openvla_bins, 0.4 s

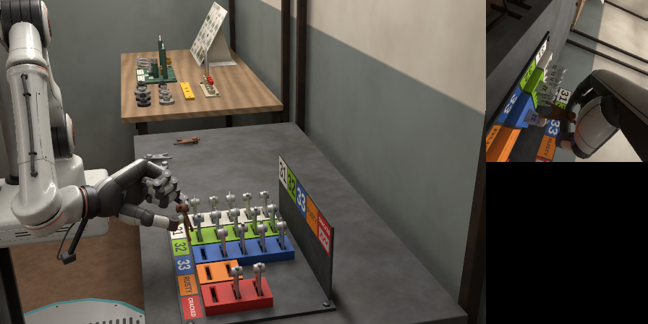R -111 103 1174, 97 25 2, 10 -47 88, 8, tips 25 44 154, 26 84 157, 9 64 89, -14 61 79, -31 60 72. Base. Camera 665, -2 -92 -38

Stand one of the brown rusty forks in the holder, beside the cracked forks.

137 133 88 123 135 107 0 128 128 128 128 128 128 128 128 128 128 128 128 128 128 128 128 128 128
